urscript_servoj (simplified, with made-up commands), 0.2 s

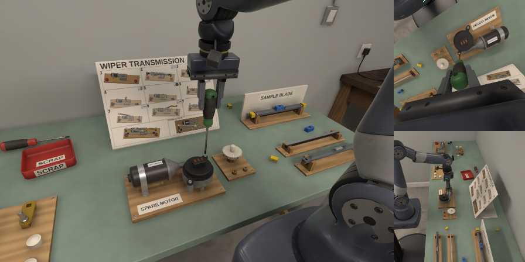R joints -17 15 94 0 71 28, 419 112 1106, 1 0 -100, 18 98 0, 32. Torso joints 550. Base. Camera -22 348 1359, 75 -35 -56, -40 -92 4
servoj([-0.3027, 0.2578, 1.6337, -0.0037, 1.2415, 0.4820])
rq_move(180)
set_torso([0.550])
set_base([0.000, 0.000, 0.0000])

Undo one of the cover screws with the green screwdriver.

servoj([-0.3063, 0.2598, 1.6328, -0.0077, 1.2441, 1.0017])
rq_move(200)
